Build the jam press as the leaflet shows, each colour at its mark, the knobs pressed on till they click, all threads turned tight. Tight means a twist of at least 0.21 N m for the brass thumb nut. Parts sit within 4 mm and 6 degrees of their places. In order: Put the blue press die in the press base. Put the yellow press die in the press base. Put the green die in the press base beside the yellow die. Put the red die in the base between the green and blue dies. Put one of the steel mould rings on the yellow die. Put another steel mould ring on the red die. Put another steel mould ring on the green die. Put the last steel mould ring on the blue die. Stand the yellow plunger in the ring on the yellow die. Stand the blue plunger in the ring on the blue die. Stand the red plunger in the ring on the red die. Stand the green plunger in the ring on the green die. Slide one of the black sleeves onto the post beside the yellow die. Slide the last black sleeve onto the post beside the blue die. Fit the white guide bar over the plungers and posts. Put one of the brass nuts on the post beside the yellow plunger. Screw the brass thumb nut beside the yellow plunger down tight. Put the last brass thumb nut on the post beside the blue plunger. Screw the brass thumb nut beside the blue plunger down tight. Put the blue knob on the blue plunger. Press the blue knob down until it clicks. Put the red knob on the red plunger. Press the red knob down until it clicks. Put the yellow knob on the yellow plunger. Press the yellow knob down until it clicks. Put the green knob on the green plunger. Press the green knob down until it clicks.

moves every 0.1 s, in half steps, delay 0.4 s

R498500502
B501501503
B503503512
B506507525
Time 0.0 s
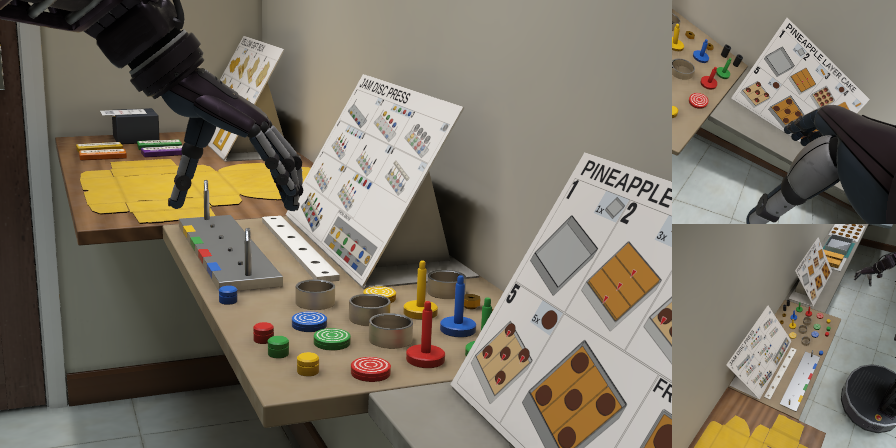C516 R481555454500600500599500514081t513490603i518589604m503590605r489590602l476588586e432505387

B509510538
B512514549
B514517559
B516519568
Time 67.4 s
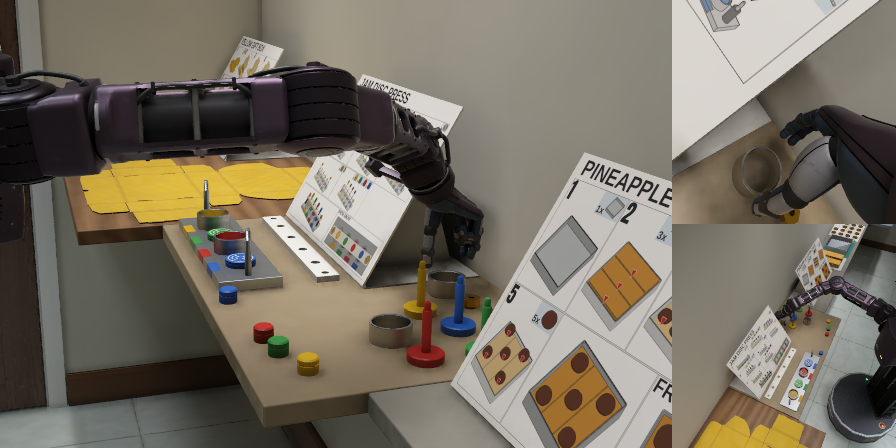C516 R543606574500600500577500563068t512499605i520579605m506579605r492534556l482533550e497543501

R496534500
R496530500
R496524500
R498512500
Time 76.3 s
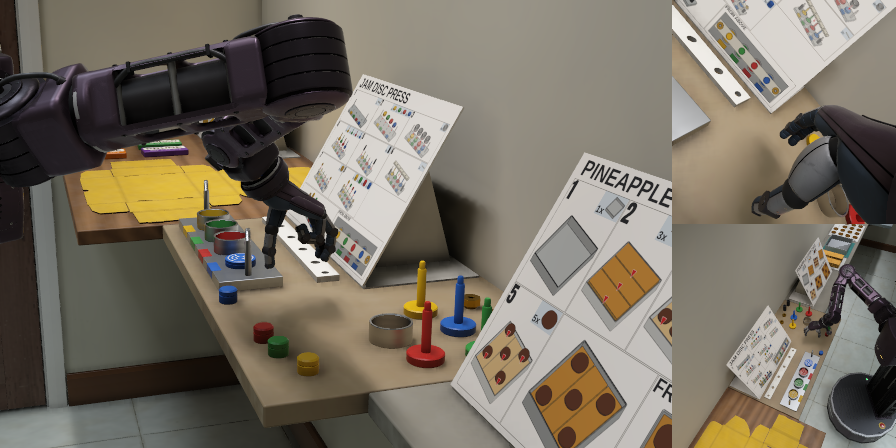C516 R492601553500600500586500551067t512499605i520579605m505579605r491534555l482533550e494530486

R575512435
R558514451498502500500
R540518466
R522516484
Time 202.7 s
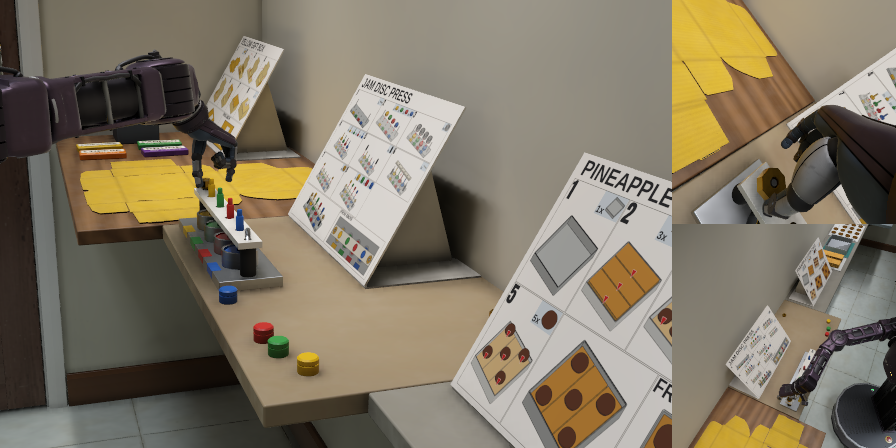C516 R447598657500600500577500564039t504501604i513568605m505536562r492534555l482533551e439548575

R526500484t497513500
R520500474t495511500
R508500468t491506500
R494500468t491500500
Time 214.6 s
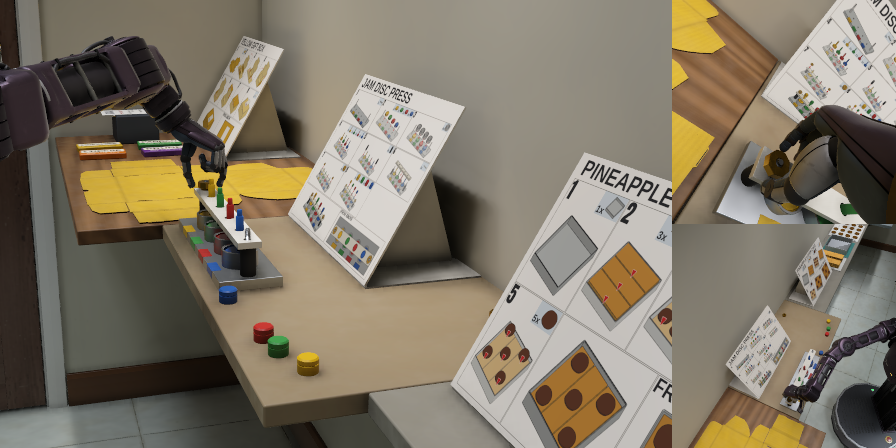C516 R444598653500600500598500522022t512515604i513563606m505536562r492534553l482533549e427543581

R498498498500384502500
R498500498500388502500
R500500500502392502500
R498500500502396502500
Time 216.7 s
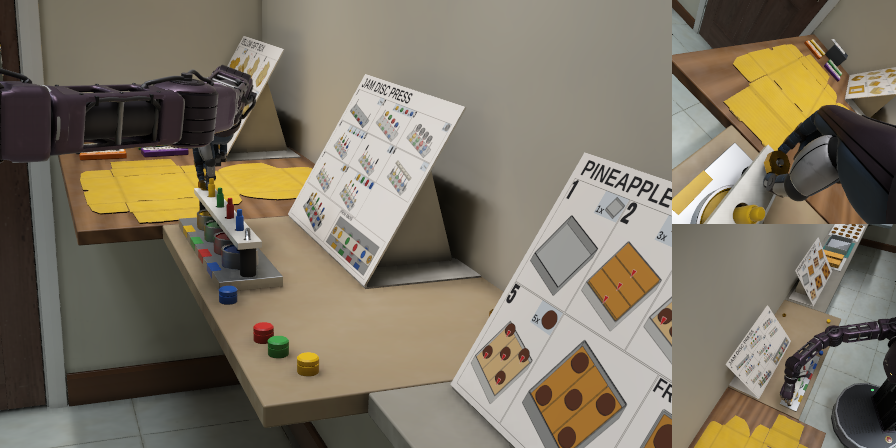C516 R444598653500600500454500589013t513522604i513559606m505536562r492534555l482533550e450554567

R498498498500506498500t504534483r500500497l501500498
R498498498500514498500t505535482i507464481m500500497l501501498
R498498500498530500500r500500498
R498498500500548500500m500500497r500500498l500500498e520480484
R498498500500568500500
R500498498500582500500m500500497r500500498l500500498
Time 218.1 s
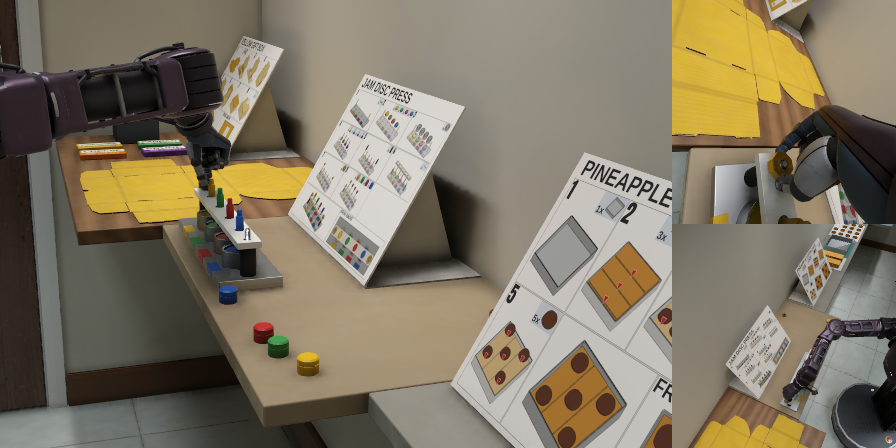C516 R443599653499600500539500592007t501526603i515554605m506537554r492534548l482534544e451544566

Rt522536480i505467481r500501499
hold
R500498496498504500500
R500498496498508500500
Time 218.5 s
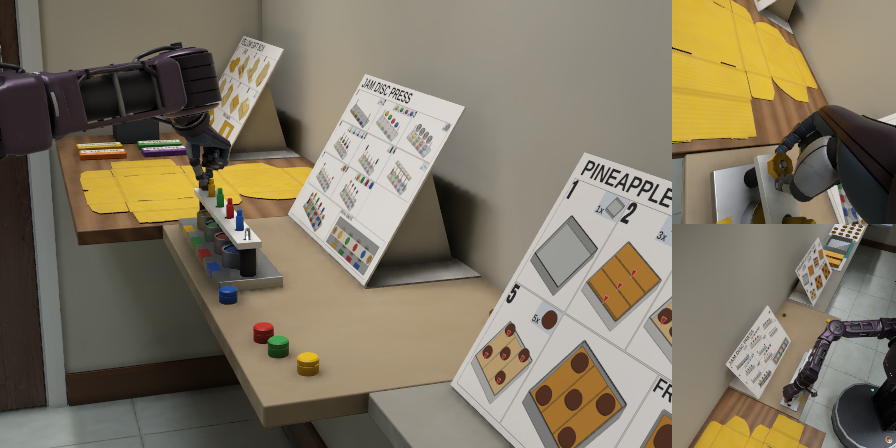C516 R443598653499600501540500592008t503525603i515554605m506537553r491535547l482535543e451544566

R500498496498512498500
R500498496500514498500
R500498496500512500500
hold
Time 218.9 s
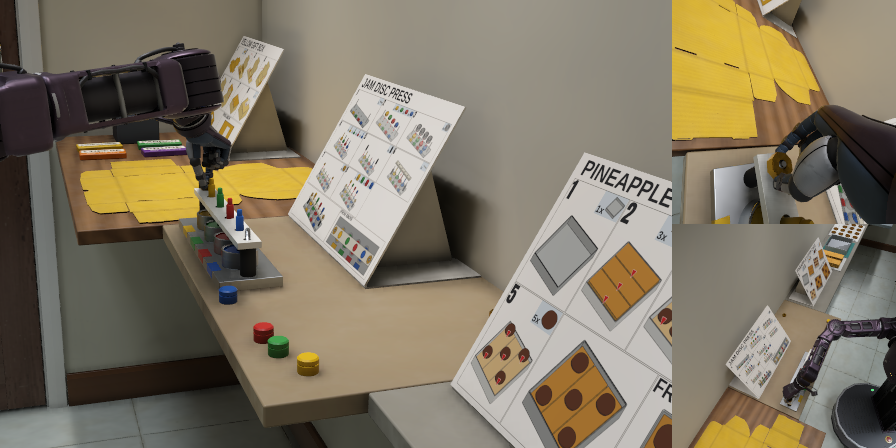C516 R443598653499600501539500592009t503525603i515555605m506537553r491536547l482535543e451544566

hold
Rt516529488i503471486
R500496496t507510498i500490497
Rt500499500i500501500
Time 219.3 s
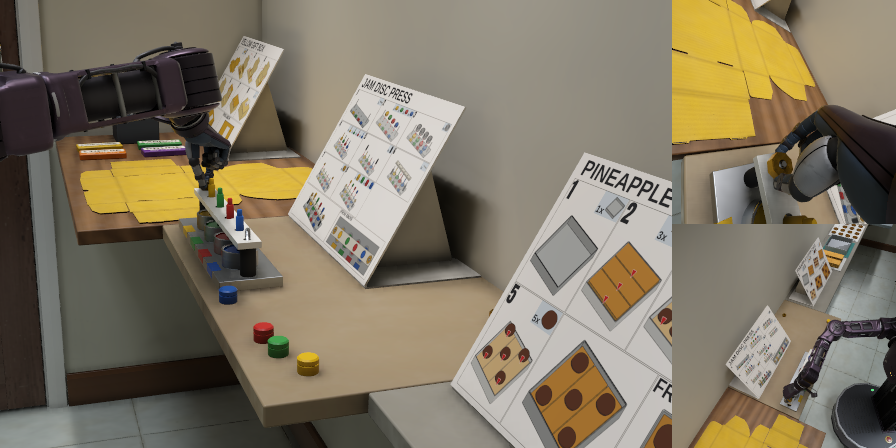C516 R443598653499600501545500589009t503525603i515554605m506537553r491536547l482535543e450544567

R500492496t501497500i500503500
R500478496498502498500t501495500i500504500
R504464494498504498500t507486501i499511500m500499504r500499503l500499503
R516456478498506498500t508489501i498511499m500499506e514466480
R532458458500508500500t507494501i497505499m500499506r500498506l501498505e532464464
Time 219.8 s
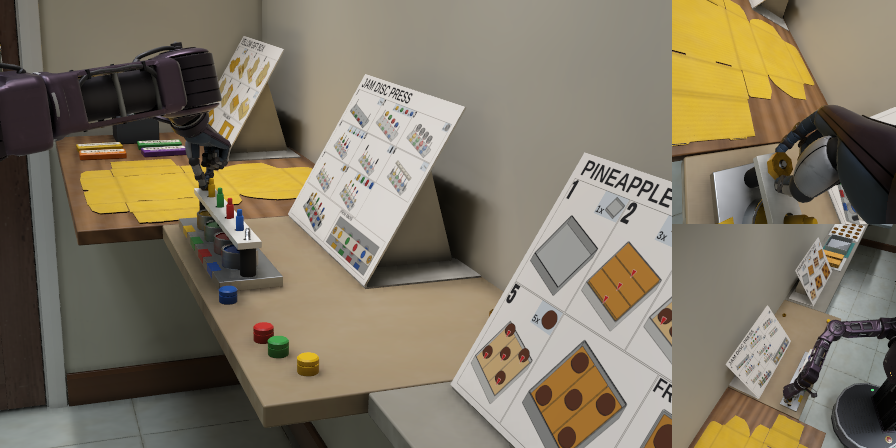C516 R443598653499600501546500589011t501524603i516557606m506537553r491536547l482535543e450544567

R555464436500512500500t504500501i498499500m500500505r500499503l500500503e549464442
R569472421500514500500i499497500l500500502
R575484411498516500500t502501500m500500502r500500502l500500501
R575490407498516500500l500500501
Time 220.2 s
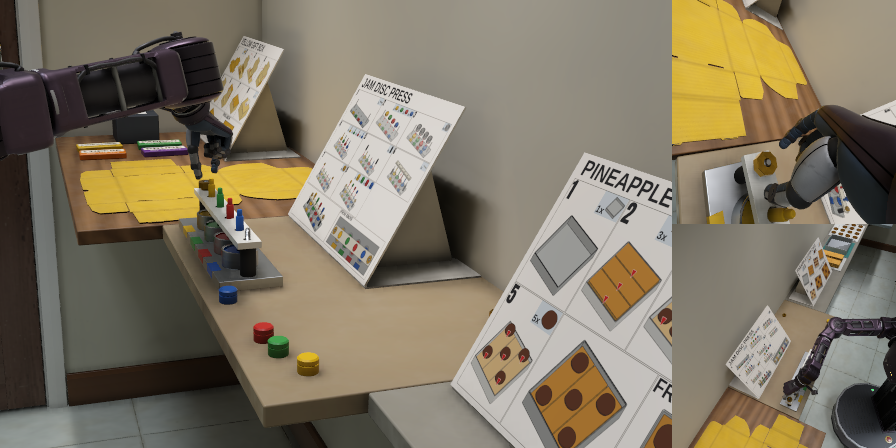C516 R445592651500600500549500587027t509512604i514568605m506536558r492535550l482534545e451541566

R577494407498516500500m500500501l500500501
R577496409500514500500r500500502e543494412
R579498409500514500500
R579498409498516500500
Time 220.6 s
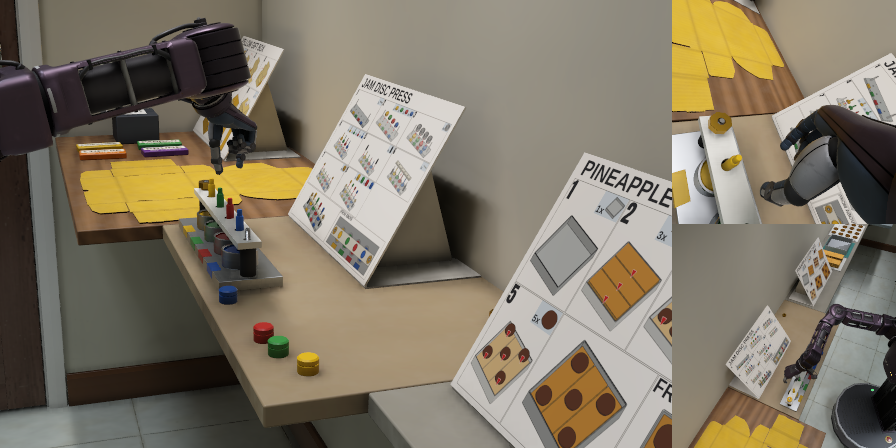C516 R458587636500600500557500582025t512513605i513565605m506536562r492534553l482534548e461535553

R579496411498516500500
R581498413498516500500
R581498415498514500500e515506420
R583498417498514500500e509502424
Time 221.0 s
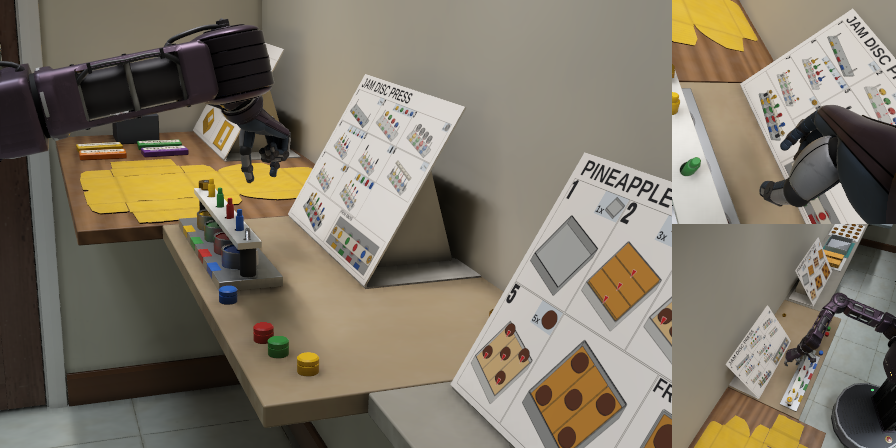C516 R474587618500600501565500576025t512513604i513565605m506536562r492534555l481534549e470534535

R585498417500516498500e505502424
R587498417500516498500
R589498419500516498500
R589498421498516500500
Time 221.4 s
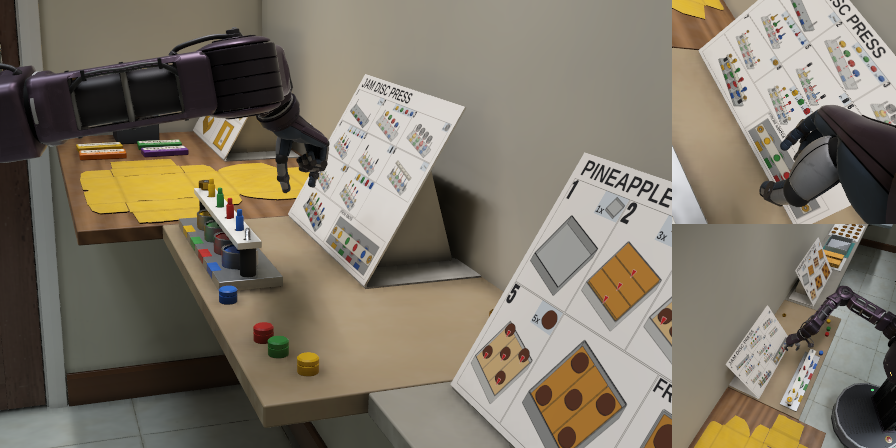C516 R490587601499600500572500569025t512513604i513565605m506536562r492534555l481534549e475536519

R591498423498516500500
R591498423500516500500
R591498425500514498500e496502470
R593498425500516498500
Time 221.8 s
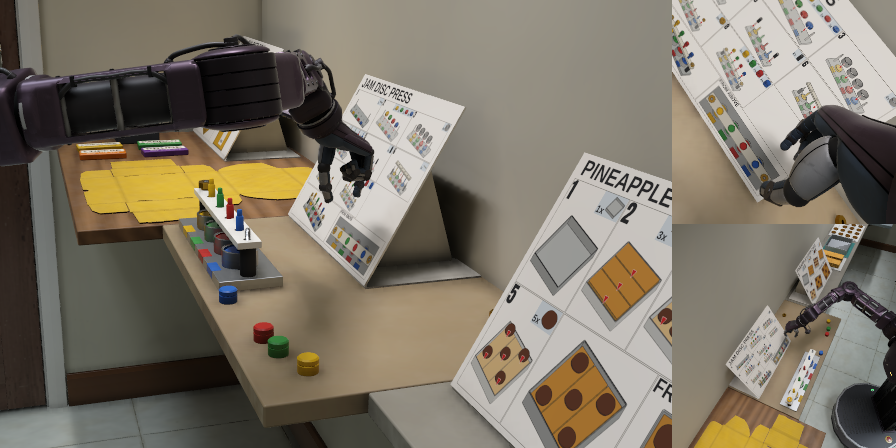C516 R507587585500600500579500562025t512513604i513565605m506536562r492534555l481534549e475537505

R595498425500516498500
R593504427500516500500
R591512427500514498500
R589522431498516498500
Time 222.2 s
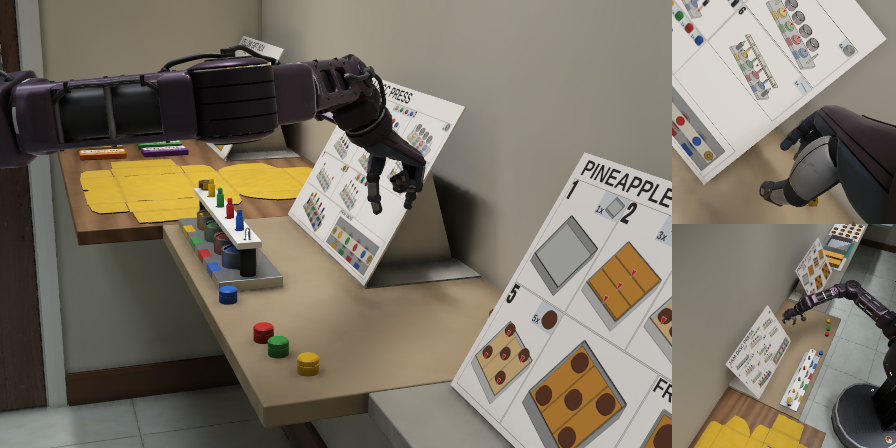C516 R525587570500600500585500553025t512513604i513565605m506536562r492534555l481534549e475540498

R581538437498516498500
R568552447500514498500
R550566460500512498500
R534572470500512498500
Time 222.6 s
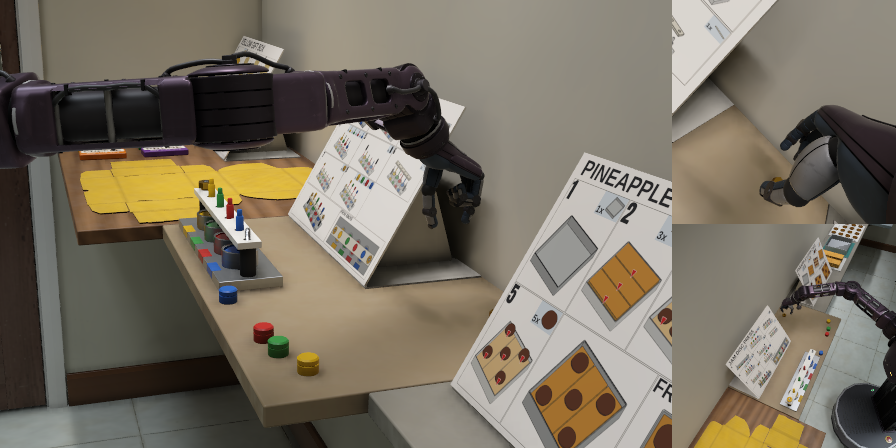C516 R543588556499600500590500544025t512513604i513565605m506536562r492534555l481534549e475541497

R516564486498510498500
R504546496
R498522500500504498500
hold
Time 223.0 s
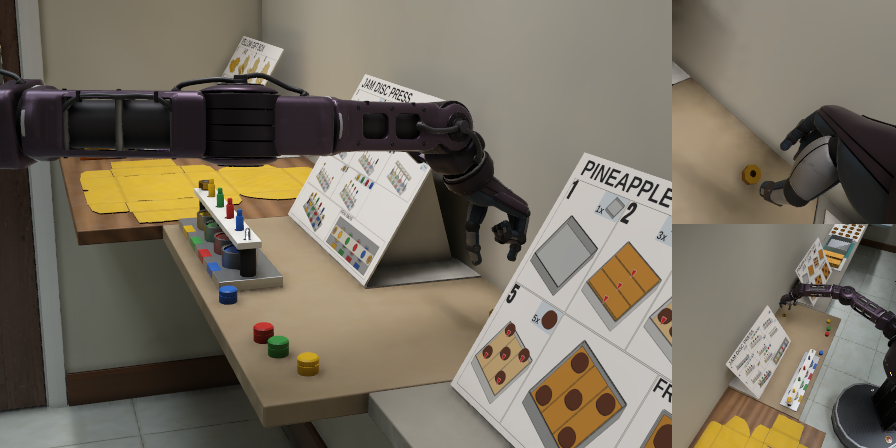C516 R556599546499600500593501536025t512513604i513565605m506536562r492534555l481534549e476547503

R496500500
hold
hold
hold
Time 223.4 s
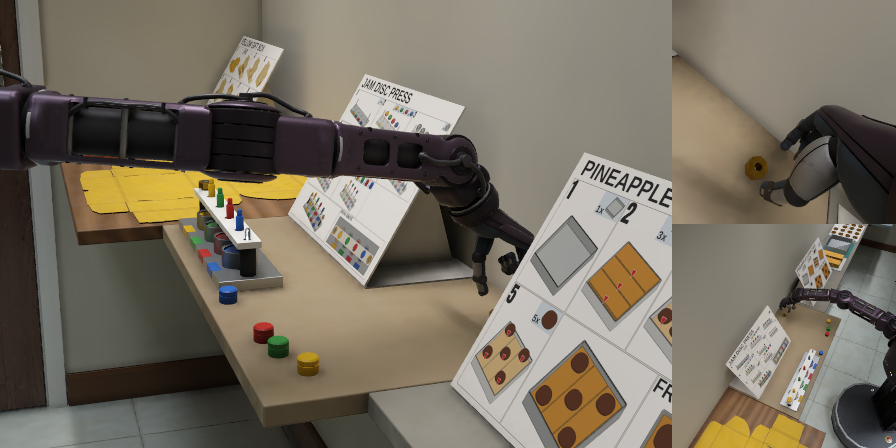C516 R558607544500600499595500532025t512513604i513565605m506536562r492534555l481534549e476553507

R498502502500502500500
R498506504500506500500
R498514506500510500500
R498522506500510500500
R498530504500508500500
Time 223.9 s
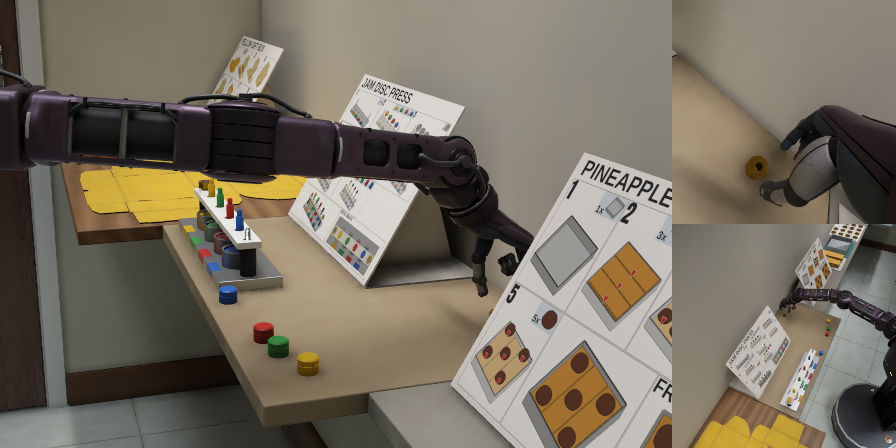C516 R558607544500600500595500532025t512513604i513565605m506536562r492534555l481534549e476553507

R498532504500506500500
R498530502
R496522502
R496512500
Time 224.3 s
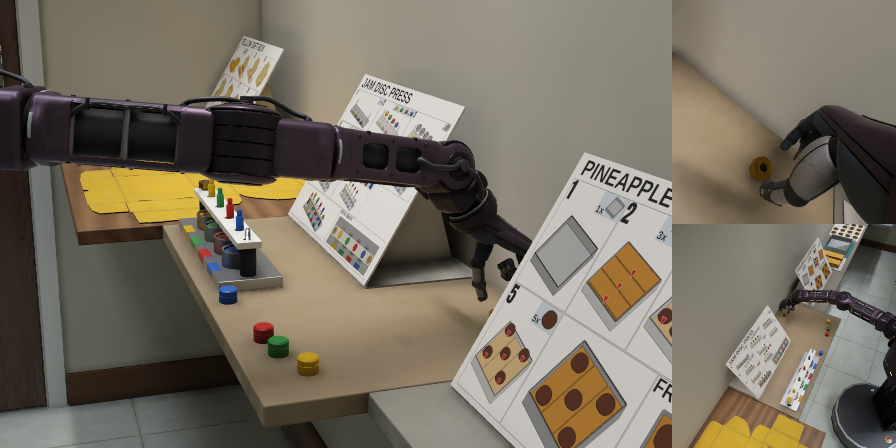C516 R558610545500600500596500527025t512513604i513565605m506536562r492534555l481534549e476554509

hold
hold
hold
Rt500505500i500495500l501499501
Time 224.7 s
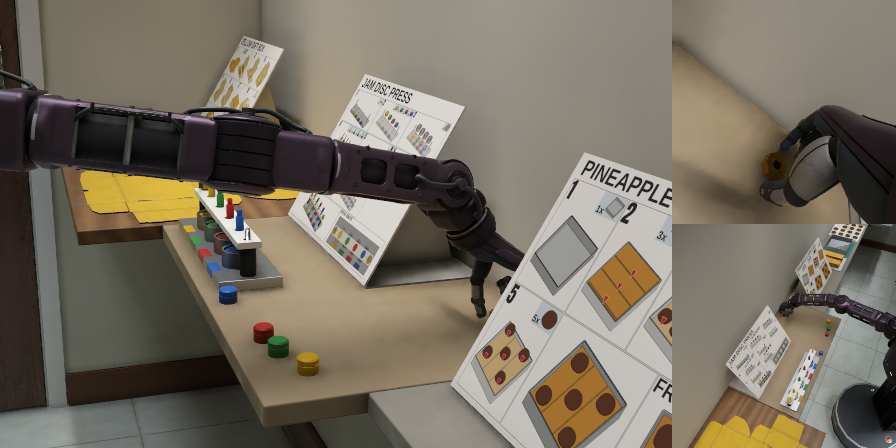C516 R558616546500600500597500524025t512513604i513565605m506536562r492534555l481534549e476558513

R496500500
Ri500495500
Rt500504500i500496500
Rt500504500i500496500
Rt500504500i500496500
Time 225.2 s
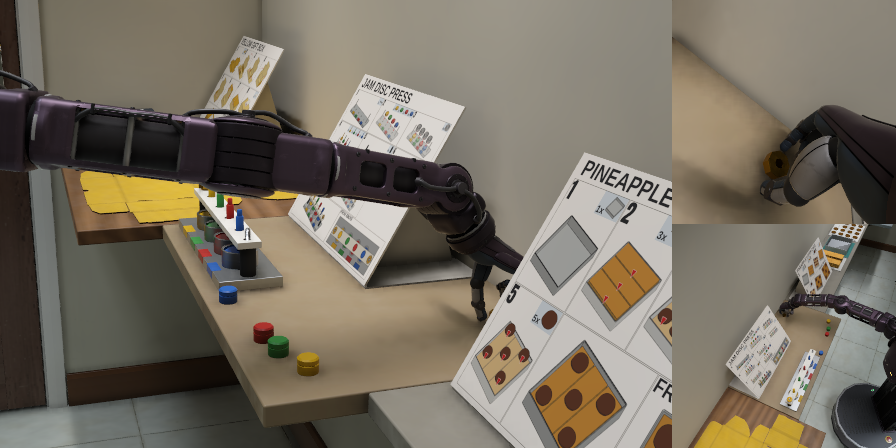C516 R558616546500600500597500524022t512515604i513563605m506536562r492534555l482533550e476558513

Rt500504500i500496500
Rt500499500i500499500
Rt501507498i501493498m500500499r500500499
Rt501514496i502486496m500500497r500500497l500500498
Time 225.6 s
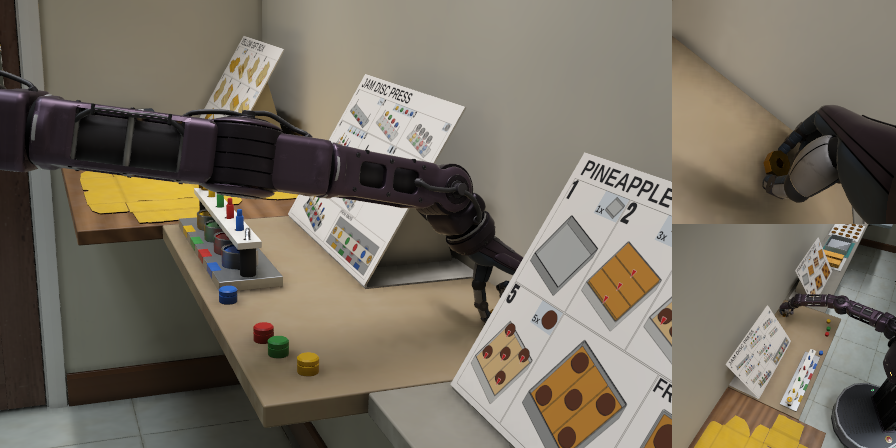C516 R558617546500600500597500524014t513520604i513558605m506536562r492534556l482533550e476558513

R496496500t502520494i503482494
R496482500t502518495m500500497l501500498
R496462500t502519495i503482494m500500497r500500498l501501498e502472488
R492438502500496500500r500500498
R482420504500492500500t502518494m500500497r500500498l500500498
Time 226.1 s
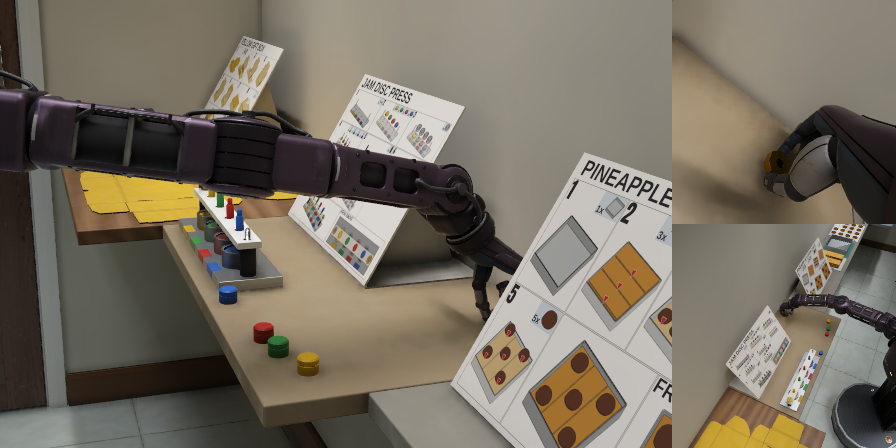C516 R558617546500600500597500524011t513522604i513556605m506536560r492534554l482533549e476558513

R466412510500488500500
R450416516500488500500m500500497r500500498l500500498
R430428525500488500500
R416444531500488500500
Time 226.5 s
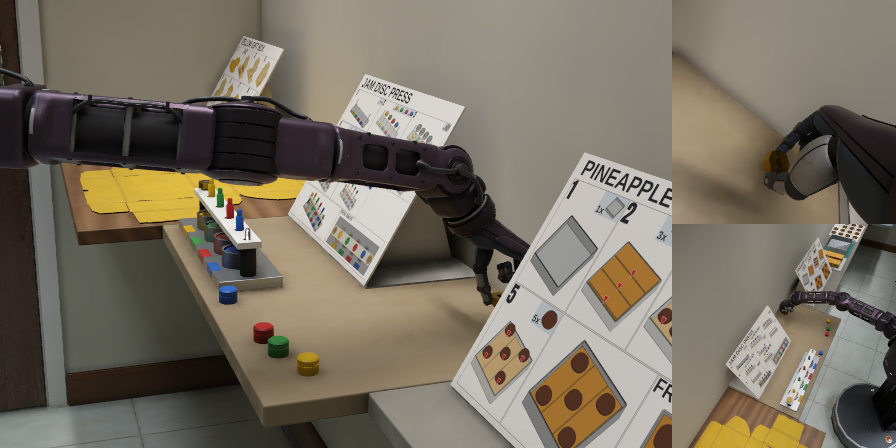C516 R558609546500600499597500526011t513523604i515556605m506536557r492534551l483534546e476554511

R402460535500486500500m500501499r500501498l500501499e488476444
R396472537500486502500
R390484539500486502500
R388492541500486502500
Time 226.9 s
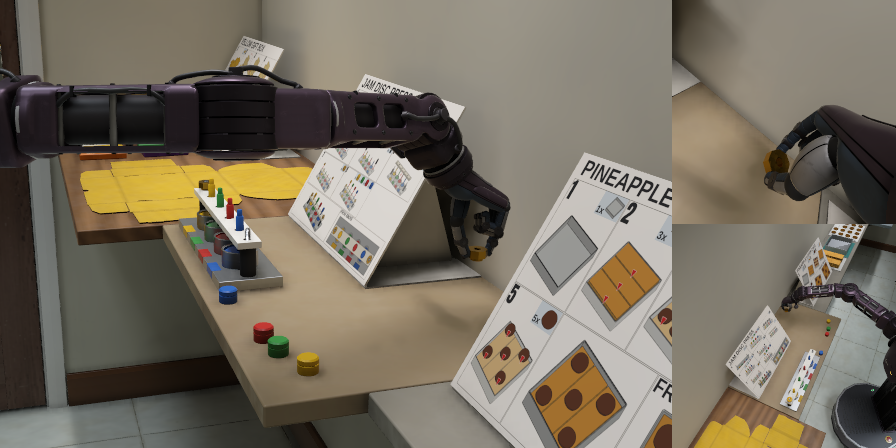C516 R548594550501600499594500533011t513523604i515556605m506536554r492534549l482534544e476545499

R388498543500486502500
R388500543500486502500t504518494r499501499l500501499
R388500541500486502500e498492496
R388500541500486502500
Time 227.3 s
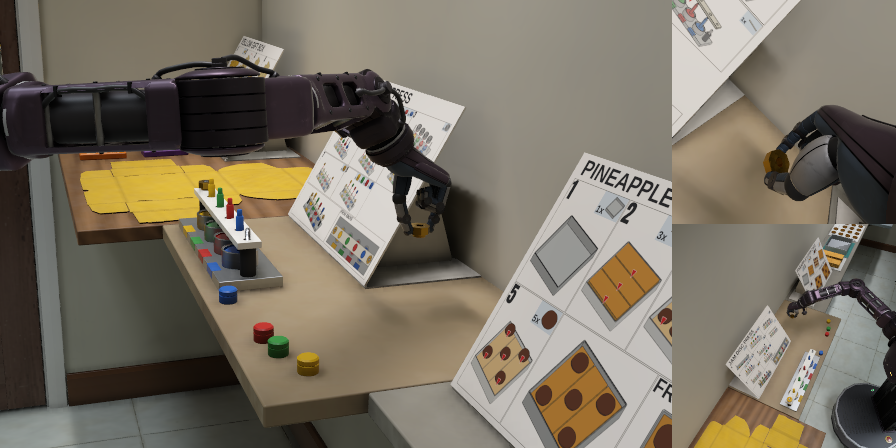C516 R528590557501600499591499542011t513523604i515556605m506537553r492534548l482534544e473541489

R390500541500486502500
R390502543500486502500
R390502541500486502500
R390502541500486502500
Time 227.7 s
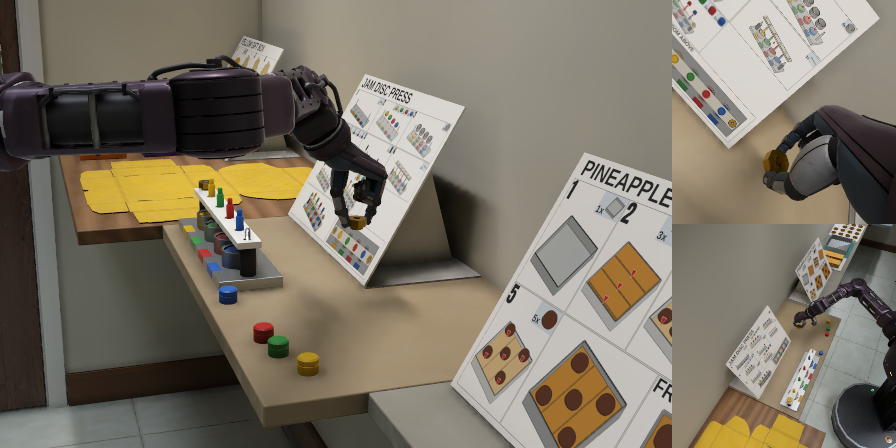C516 R507590564501600499587500549011t514523604i515556605m506537553r491535547l482535543e473541486

R398504537500488502500e508486542
R412506533500490502500e506478546
R438508523500492500500e502476538
R460510514500494500500e502488522
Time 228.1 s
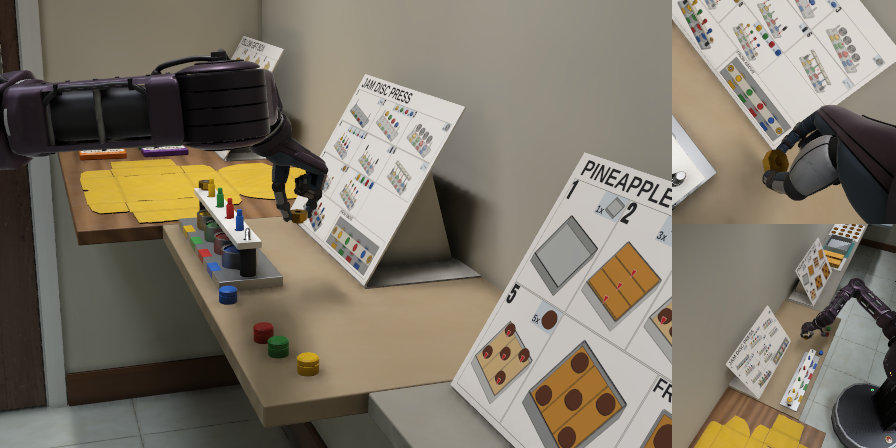C516 R487590572501600500582500557011t515523604i515556605m506537553r491535547l482535543e474540490

R480508506e500494512
hold
hold
hold
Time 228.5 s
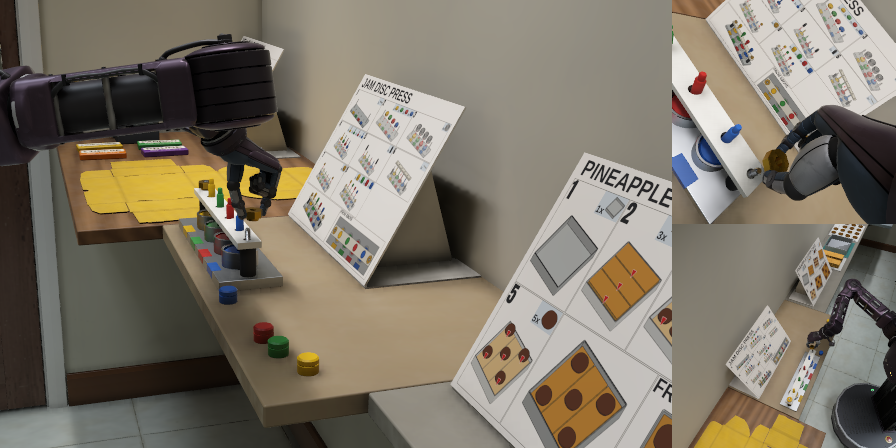C516 R472592578501600500578500562011t515523604i515556605m506537553r491535547l482535543e475536499

hold
hold
R500500502
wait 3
R498500496
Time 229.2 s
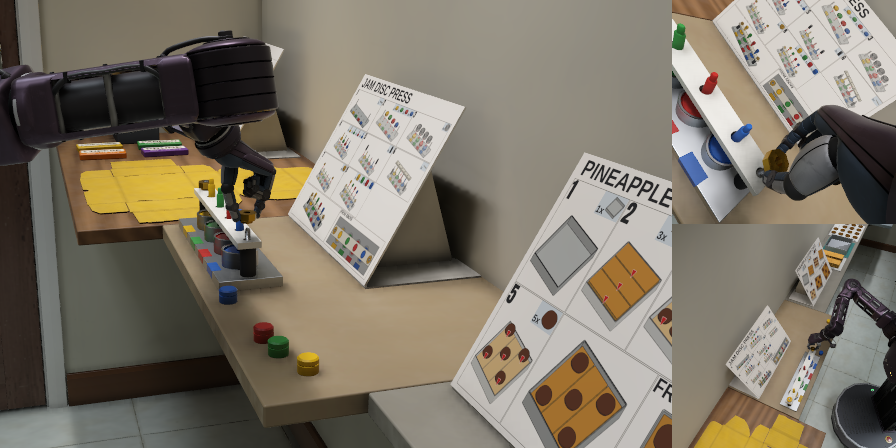C516 R470592578500600500578500563011t515523604i515556605m506537553r491535547l482535543e475535500

R500502492
hold
R500504498
R498508500
R498514500
